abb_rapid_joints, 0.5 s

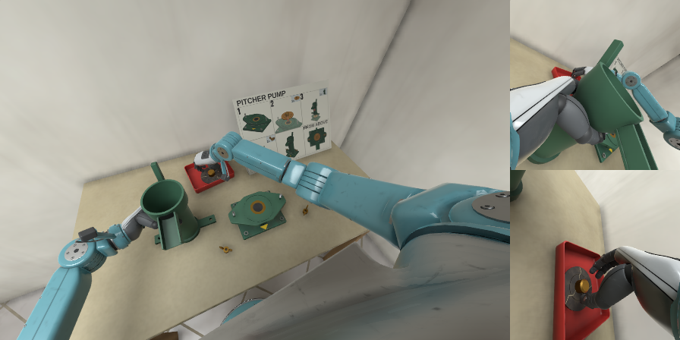R joints 50 13 -45 63 37 -47 -25, 634 -95 49, 26 -15 -95, 63 78 5, 45, tips 15 17 125, 24 77 125, 6 77 125. L joints 21 23 -26 84 109 -53 10, 448 38 147, -37 -93 -4, -92 35 17, 58, tips 3 -13 122, 23 -86 124, 7 -86 125. Torso joints 321. Base. Head -28 50. Camera 133 -35 611, 57 -30 -77, -46 -89 0
T_ROB_R: MoveAbsJ [50.0,12.7,-45.4,62.8,36.7,-47.2,-25.3], vmax, fine, tool0;
T_ROB_R: g_MoveTo 45.4;
T_ROB_R: Set_thumb [14.7,16.9,124.5];
T_ROB_R: Set_index [24.3,77.1,125.4];
T_ROB_R: Set_middle [5.9,77.4,125.3];
T_ROB_L: MoveAbsJ [21.2,23.1,-26.3,84.4,108.6,-53.2,10.3], vmax, fine, tool0;
T_ROB_L: g_MoveTo 58.3;
T_ROB_L: Set_thumb [3.2,-12.6,122.0];
T_ROB_L: Set_index [23.0,-86.1,124.4];
T_ROB_L: Set_middle [7.5,-85.8,125.4];
Set_torso [320.6];
Set_base [0.0,0.0,0.0];
Set_head [-27.6,50.2];

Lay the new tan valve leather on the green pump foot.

T_ROB_R: MoveAbsJ [35.2,24.7,-36.0,92.1,23.0,-55.7,-0.8], vmax, fine, tool0;
T_ROB_R: g_MoveTo 45.6;
T_ROB_R: Set_thumb [14.8,16.6,124.5];
T_ROB_R: Set_index [24.3,76.8,125.4];
T_ROB_R: Set_middle [5.9,77.9,125.3];
T_ROB_L: MoveAbsJ [20.8,23.5,-26.6,85.2,108.0,-52.9,10.4], vmax, fine, tool0;
T_ROB_L: g_MoveTo 43.9;
T_ROB_L: Set_thumb [13.3,-51.5,114.1];
T_ROB_L: Set_index [22.3,-63.9,123.2];
T_ROB_L: Set_middle [6.4,-64.8,120.4];
Set_base [-0.1,0.0,0.0];
